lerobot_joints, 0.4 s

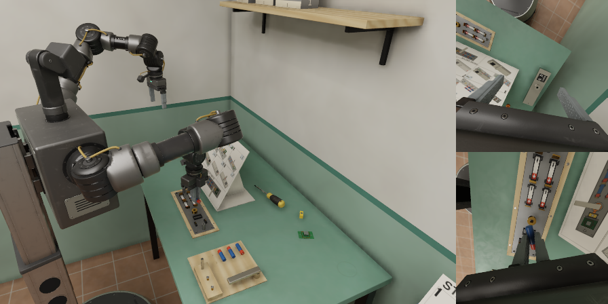R joints 101 12 -118 111 -62 2 -96, 455 -106 92, 0 0 -100, 98 21 0, 13. L joints 138 31 -134 93 -74 39 141, 537 334 365, 0 0 -100, 0 100 0, 110. Torso joints 742. Base. Camera -83 -1002 874, 54 69 -48, 79 -62 1
{"right_j1.pos": 101.0, "right_j2.pos": 12.2, "right_j3.pos": -118.0, "right_j4.pos": 110.6, "right_j5.pos": -62.5, "right_j6.pos": 1.6, "right_j7.pos": -96.1, "right_grip.pos": 12, "left_j1.pos": 138.1, "left_j2.pos": 31.3, "left_j3.pos": -133.6, "left_j4.pos": 92.7, "left_j5.pos": -74.4, "left_j6.pos": 38.8, "left_j7.pos": 140.9, "left_grip.pos": 100, "t1.pos": 742.2, "forward.pos": 0.0, "left.pos": 0.0, "turn_left.pos": 0.0}

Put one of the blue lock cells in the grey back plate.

{"right_j1.pos": 96.7, "right_j2.pos": -2.4, "right_j3.pos": -113.3, "right_j4.pos": 95.4, "right_j5.pos": -65.7, "right_j6.pos": 4.3, "right_j7.pos": -75.3, "right_grip.pos": 0, "left_j1.pos": 138.1, "left_j2.pos": 31.2, "left_j3.pos": -133.6, "left_j4.pos": 92.7, "left_j5.pos": -74.4, "left_j6.pos": 38.9, "left_j7.pos": 141.0, "left_grip.pos": 100, "t1.pos": 742.2, "forward.pos": 0.0, "left.pos": 0.0, "turn_left.pos": 0.0}
